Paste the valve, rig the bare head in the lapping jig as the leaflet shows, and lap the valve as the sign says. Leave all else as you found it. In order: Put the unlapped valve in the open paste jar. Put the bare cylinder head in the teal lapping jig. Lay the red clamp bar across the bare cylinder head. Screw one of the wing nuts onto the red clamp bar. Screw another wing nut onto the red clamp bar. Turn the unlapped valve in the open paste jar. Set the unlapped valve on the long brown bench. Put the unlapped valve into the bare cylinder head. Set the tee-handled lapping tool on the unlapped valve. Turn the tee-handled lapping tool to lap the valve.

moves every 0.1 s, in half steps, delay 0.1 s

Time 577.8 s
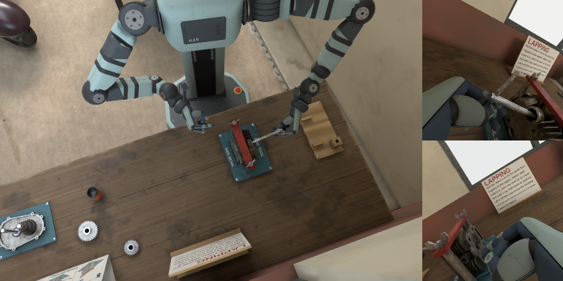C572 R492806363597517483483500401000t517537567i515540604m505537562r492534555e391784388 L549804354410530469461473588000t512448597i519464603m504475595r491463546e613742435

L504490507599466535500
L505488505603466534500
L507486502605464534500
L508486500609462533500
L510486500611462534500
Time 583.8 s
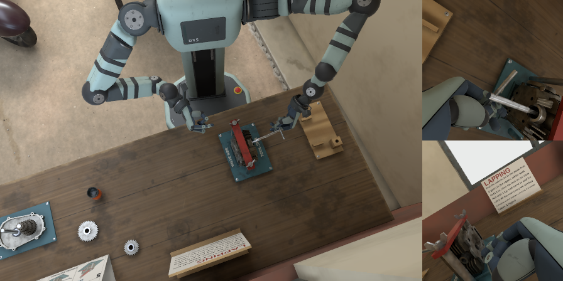C572 R492806363597517484483500401000t517537567i515540604m505537562r492534555e391784387 L547803356409529470460421546000t513448597i519464603m504475595r491463546e611730433

L520516491397530466500
L522512488401526467500
L521508486406524468500
L521504486406526468500
L519496487397530466500
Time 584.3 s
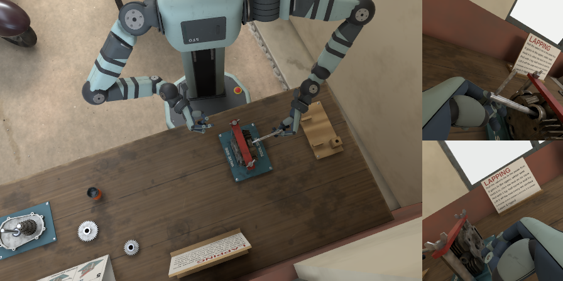C572 R492806362597517483483500401000t517537567i515540604m505537562r492534555e391784387 L549806353409530470465488593000t513448597i519464603m504475595r491463546e612742434

L517490492405526472500
L512492499443516485500
L511494503478504495500
hold
hold
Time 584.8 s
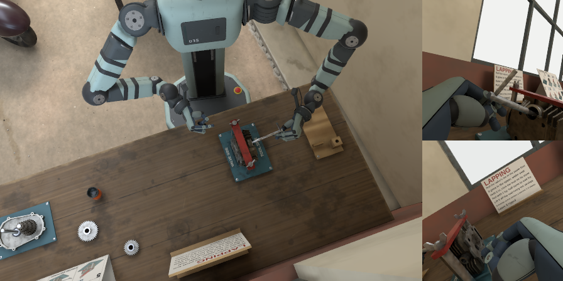C572 R492806362597517483483500401000t517537567i515540604m505537562r492534555e391784387 L550805350410530469483540590000t513448597i519464603m504475595r491463546e608752420

L510494508534488514500
L507492513573476527500
L504490517589468534500
Re500498498 L504492517588468532500e518462588
L503492514590470531500e509470570
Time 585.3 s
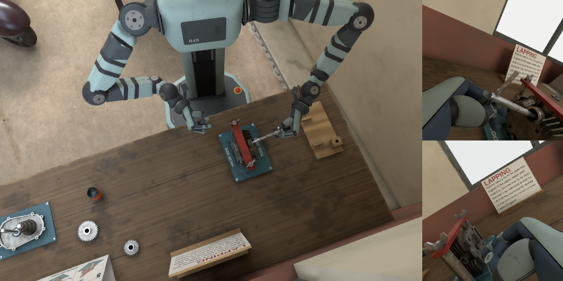C572 R492806362597517483483500401000t517537567i515540604m505537562r492534555e391784387 L549804353410530469465491593000t512448597i519464603m504475595r491463546e612744430

L502492510595470534500
L504490507599468535500
L505488505603464534500
L507486502605464532500
L509486502607462533500
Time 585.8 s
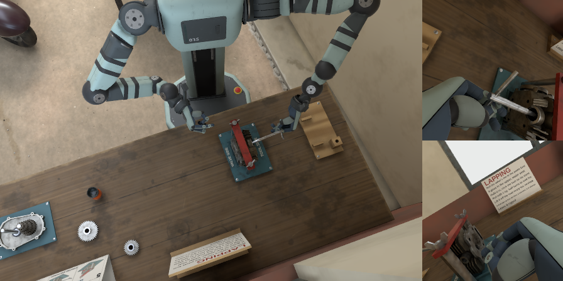C572 R492806362597517483483500401000t517537567i515540604m505537562r492534555e391784387 L547802355409529470461417539000t512448597i519464603m504475595r491463546e611730432

L508486500610462535500
L512488497612462536500
L513490495614462536500
L513492493614460536500
L515494492614460536500
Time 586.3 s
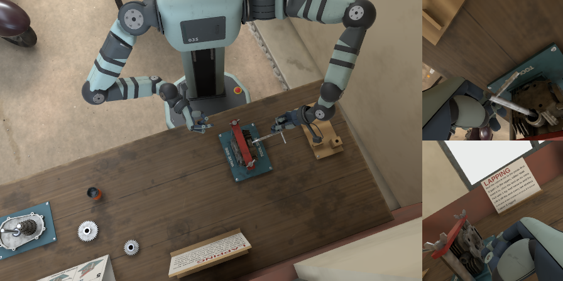C572 R492806362597517483483500401000t517537567i515540604m505537562r492534555e391784387 L546799354409529471492419442000t512449597i518464603m504475595r491463547e601720413

L515496492614462536500
L513496493608464535500
L511496503542484512500
L507498519459510485500
L505502528406528468500
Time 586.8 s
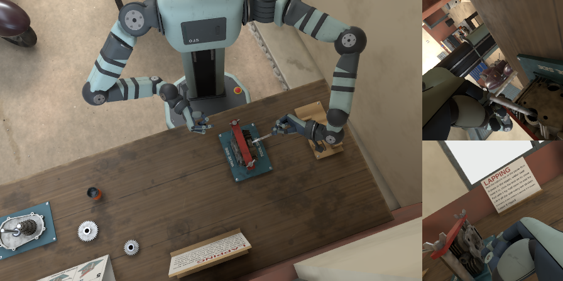C572 R492806362597517483483500401000t517537567i515540604m505537562r492534555e391784387 L546797352409529471522473406000t512448597i519464603m504475595r491463546e598734402

L507508529390534463500
L512514524388534462500
L515520519390534461500e529476575
L518522514389534459500
L519522510389534459500
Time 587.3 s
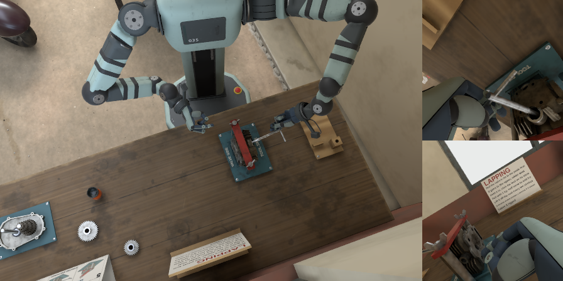C572 R492806362597517484483500401000t517537567i515540604m505537562r492534555e391784387 L546800356409528470481407470000t512448597i518464603m504475595r491463547e603719416

L520522505390532461500
L521522501392532463500
L520520497394530464500
L521518493397530466500
L522514488401528467500
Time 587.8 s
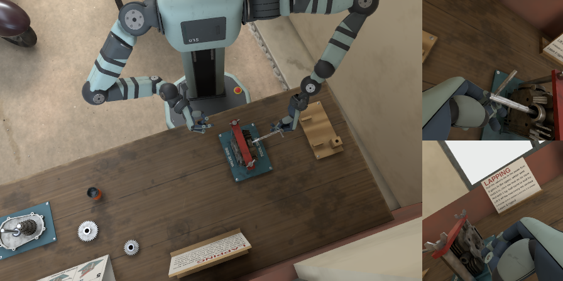C572 R492806363597517483483500401000t517537567i515540604m505537562r492534555e391784387 L548804355409529471459443571000t513448597i518464603m504475595r491463546e613738437

L521510486404526468500
L521506486406524468500
L519498487399528467500
L516492490404528470500
L511490501467508492500
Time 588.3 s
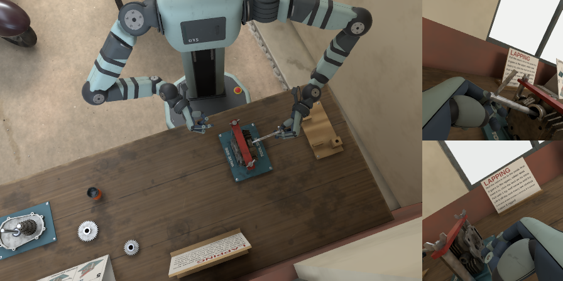C572 R492806362597517483483500401000t517537567i515540604m505537562r492534555e391784387 L549806351410531470475519595000t513448597i519464603m504475595r491463546e611746426

L507488511539482517500
L504488517579470530500
Re500498498 L504490517588470532500e517462586
L503492514591470533500
L504492509595468534500
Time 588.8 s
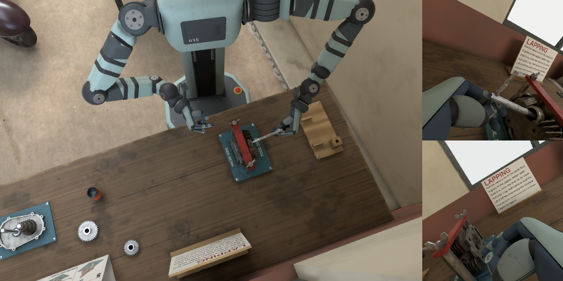C572 R492806363597516484483500401000t517537567i515540604m505537562r492534555e391784387 L549804353410530470462475589000t512448597i519464603m504475595r491463546e613742434

L504490507599466533500
L505488505603464532500
L507486504605464534500
L509486502608462535500
L508486500610462535500
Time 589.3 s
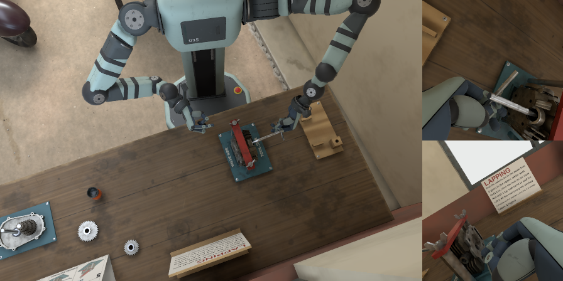C572 R492806362597517483483500401000t517537567i515540604m505537562r492534555e391784387 L547802355409529471464409521000t512448597i519464603m504475595r491463546e609725428

L511488495612462536500
L513490495614460536500
L513492493614460536500
L515494492614462536500
L515496492614462536500
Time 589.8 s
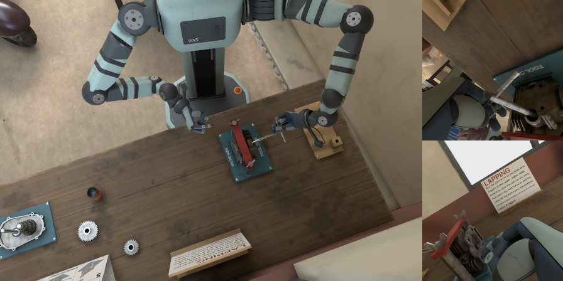C572 R492806362597517483483500401000t517537567i515540604m505537562r492534555e391784387 L546798353409529471501431427000t512449597i518464603m504475595r491463547e600722409

L515496492607464533500
L511496503542484512500
L507498519457510486500
L505502528406526468500
L507508529390532463500
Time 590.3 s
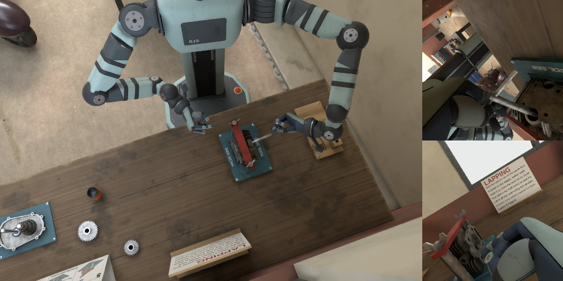C572 R492806362597517483483500401000t517537567i515540604m505537562r492534555e391784387 L546797353409529470511447416000t512448597i518464603m504475595r491463546e599726406

L512514524390534461500e521448567
L515520519390534461500e526474570
L518522514389534459500e533498574
L519522510389534459500e538526577
L520522505391534461500
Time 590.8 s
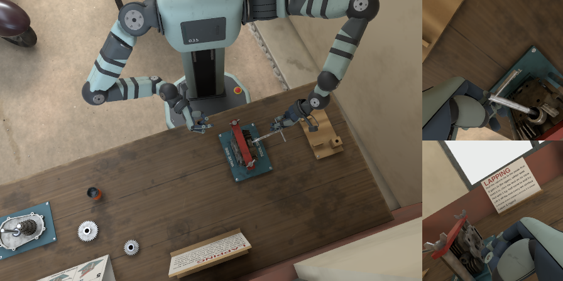C572 R492806362597516483483500401000t517537567i515540604m505537562r492534555e391784387 L546801356409529470470405501000t512448597i518464603m504475595r491463547e606722424

L521522501392532463500
L520520497394530464500
L521518493397528466500
L522514488399528465500
L521510486403526466500
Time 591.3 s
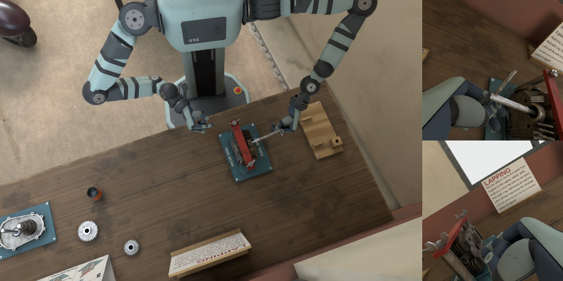C572 R492806363597517483483500401000t517537567i515540604m505537562r492534555e391784387 L548805355409529471460450577000t513448597i518464603m504475595r491463546e613738437

L521506486406526470500
L519498487400528469500
L516492490400528469500
L507494494431518480500
L500496498469506493500
